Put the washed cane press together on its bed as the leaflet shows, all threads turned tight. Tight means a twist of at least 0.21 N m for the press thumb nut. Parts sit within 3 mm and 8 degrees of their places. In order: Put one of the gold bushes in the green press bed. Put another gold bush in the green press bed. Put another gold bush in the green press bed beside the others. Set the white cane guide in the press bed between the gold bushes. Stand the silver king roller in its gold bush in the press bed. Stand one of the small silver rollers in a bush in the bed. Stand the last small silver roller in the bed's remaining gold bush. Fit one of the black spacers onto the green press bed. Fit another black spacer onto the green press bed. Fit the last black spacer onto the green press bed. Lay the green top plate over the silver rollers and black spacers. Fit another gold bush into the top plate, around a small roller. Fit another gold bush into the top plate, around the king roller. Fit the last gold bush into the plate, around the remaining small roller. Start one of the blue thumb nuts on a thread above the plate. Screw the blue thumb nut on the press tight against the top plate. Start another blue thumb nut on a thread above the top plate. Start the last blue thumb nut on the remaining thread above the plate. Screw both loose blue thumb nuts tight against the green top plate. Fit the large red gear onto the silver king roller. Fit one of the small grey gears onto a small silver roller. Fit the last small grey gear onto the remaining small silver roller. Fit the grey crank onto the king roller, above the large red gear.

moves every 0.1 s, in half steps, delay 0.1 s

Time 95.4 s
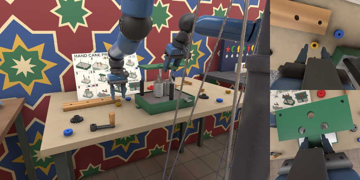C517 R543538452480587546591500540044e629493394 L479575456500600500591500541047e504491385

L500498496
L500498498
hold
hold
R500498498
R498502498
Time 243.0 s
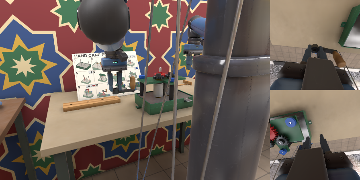C517 R581543477499600500591501541033e586495397 L483551418499600500594501535025e489492336

R581520535 L568462570500494498500
R570522528 L570462570
R549520520 L568462570500496498500
R531516515 L569462568500496498500
R514510505 L569462568500496500500
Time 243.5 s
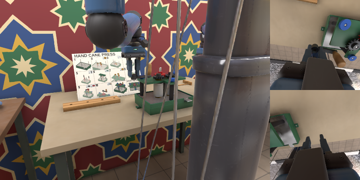C517 R599548485499600500591501541033e586495406 L502540437500600500592501539025e486495357

R504504500 L569462568502496500500
R500500500 L569464568502496498500
L569466568500496498500
L571470568500496498500
L569476568500496498500
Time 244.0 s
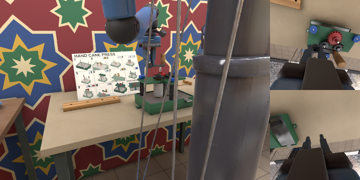C517 R600549485500600500591500541033e586495407 L521531455499600500591501542025e494493381

L561488561500496498500
L550500548
L532514531502498498500
L515520515
L506514504
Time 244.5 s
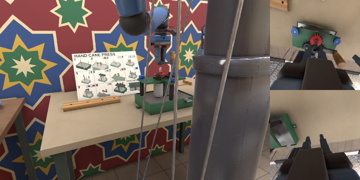C517 R600549485500600500591500541033e586495407 L534531469500600499589501545025e502487397

hold
hold
hold
hold
L498502500
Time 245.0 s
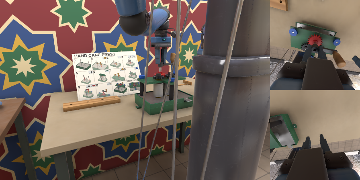C517 R600549485500600500591500541033e586495407 L535532469500600500589500545025e503486397

L498504502
L498506500
L500508500
L500510500
L500508500
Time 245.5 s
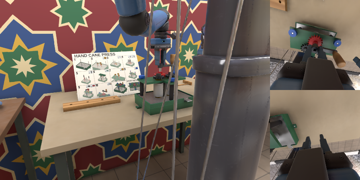C517 R600549485500600500591500541033e586495407 L534534469500600500589500545025e503486397

L498510500
L498510500
L500508498
L500508498
L498508500
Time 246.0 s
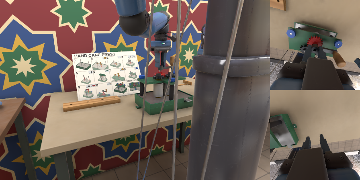C517 R600549485499600500591500541033e586495407 L535537469500600500589500545025e502487396

L498508500
L500508500
L500508500
hold
L498502500
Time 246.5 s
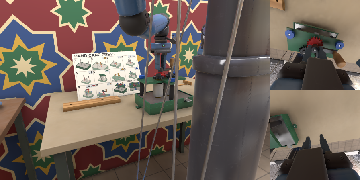C517 R600549485499600500591500541033e586495407 L535539469500600500589500545025e502487396

hold
hold
L500498500
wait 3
L500500500500500500511
hold
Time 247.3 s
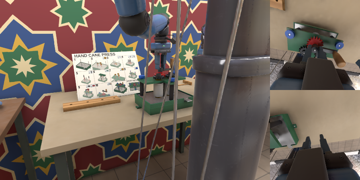C517 R600549485500600500591500541033e586495407 L535539469500600500589500545025e502487396

hold
hold
L500494500
L498480500
L498464498
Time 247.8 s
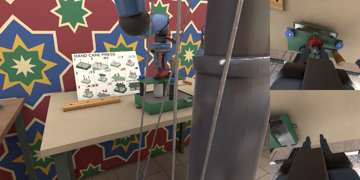C517 R600549485500600500591500541033e586495407 L535538469500600500589500545036e502487396

L500452498
L498446500
L494450500
L482464501
L462482503
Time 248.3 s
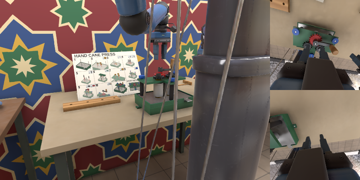C517 R600549485499600500591500541033e586495407 L533526469500600500589500545036e503486398

L442500503
L421514504
L409520505
L405526504
L405530506
